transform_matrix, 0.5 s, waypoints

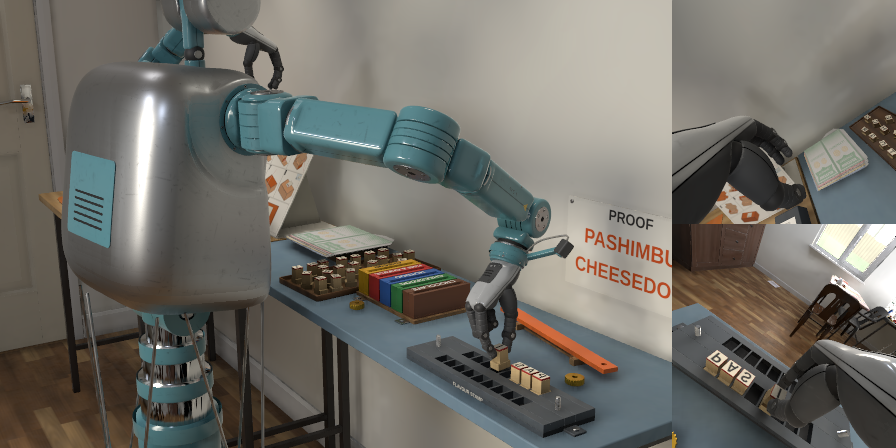R 282 -566 57, 5 -18 -98, -98 18 -8, 5, tips 15 32 124, 16 59 125, 7 45 62. L 412 250 429, 0 0 -100, -100 0 0, 39, tips 15 -19 124, 24 -74 125, 6 -74 125. Base. Camera -729 -1403 589, 61 75 -24, 77 -64 -3
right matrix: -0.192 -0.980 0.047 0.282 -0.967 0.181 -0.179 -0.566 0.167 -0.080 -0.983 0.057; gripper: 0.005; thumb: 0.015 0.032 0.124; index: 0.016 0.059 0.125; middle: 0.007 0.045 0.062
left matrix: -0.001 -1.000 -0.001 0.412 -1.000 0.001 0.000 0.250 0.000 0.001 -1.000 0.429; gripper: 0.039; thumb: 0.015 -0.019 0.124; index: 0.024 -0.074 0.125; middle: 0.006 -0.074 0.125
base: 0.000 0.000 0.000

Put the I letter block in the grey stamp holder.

right matrix: -0.178 -0.983 -0.040 0.281 -0.969 0.182 -0.170 -0.566 0.174 0.009 -0.985 0.048; gripper: 0.000; thumb: 0.017 0.049 0.118; index: 0.018 0.042 0.118
left index: 0.024 -0.073 0.126
